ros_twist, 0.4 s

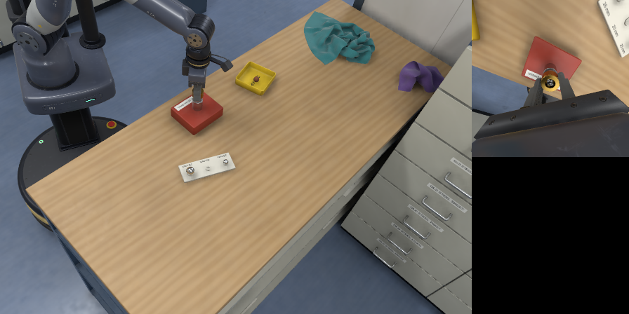R 362 391 961, 1 1 -100, 91 -41 0, 33. Camera 1183 64 1883, -50 30 -81, 39 92 10

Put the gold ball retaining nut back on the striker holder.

twist: {linear: {x: 0.000, y: 0.000, z: 0.000}, angular: {x: 0.00, y: 0.01, z: 0.00}}
gripper: {position: 0.043}
